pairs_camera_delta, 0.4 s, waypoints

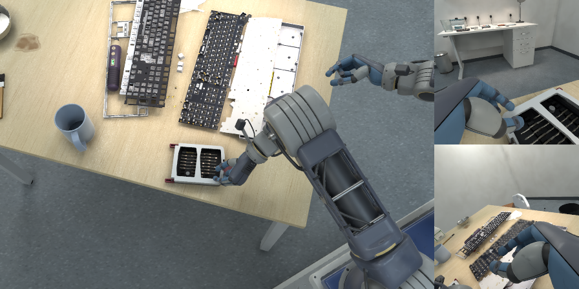R 279 -162 989, -90 38 20, -25 -84 48, 5, tips 13 26 104, 13 51 106, 5 37 62, -9 34 55. L 2 80 1125, -69 14 71, 21 -90 37, 6, tips 13 -26 105, 13 -52 106, 5 -37 62, -8 -34 55. Camera 1120, 0 -38 -92

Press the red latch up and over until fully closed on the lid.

R: position x=-101 y=+27 z=+77 rotation rx=+4.0 ry=+19.6 rz=+10.4 grip=+1 thumb thumb_x=+0 thumb_y=+0 thumb_z=+0 index index_x=+0 index_y=+0 index_z=+0 middle middle_x=+0 middle_y=+0 middle_z=+0 ring ring_x=+0 ring_y=+0 ring_z=+0 | L: position x=-54 y=-18 z=-14 rotation rx=-0.8 ry=+11.7 rz=+25.8 grip=-1 thumb thumb_x=+0 thumb_y=+0 thumb_z=+0 index index_x=+0 index_y=+0 index_z=+0 middle middle_x=+0 middle_y=+0 middle_z=+0 ring ring_x=+0 ring_y=+0 ring_z=+0
